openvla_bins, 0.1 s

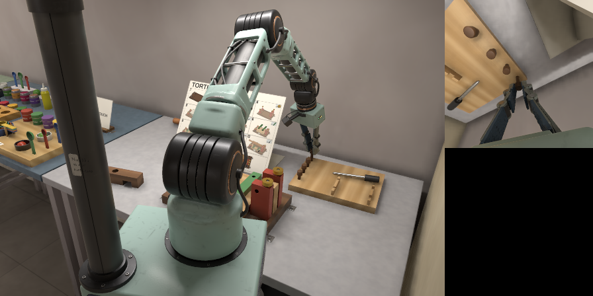R 319 -3 1264, 26 73 63, -66 -35 67, 16. Base. Camera 1500, 0 -89 -45

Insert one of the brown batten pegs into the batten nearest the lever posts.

122 118 118 128 128 128 0 128 128 128
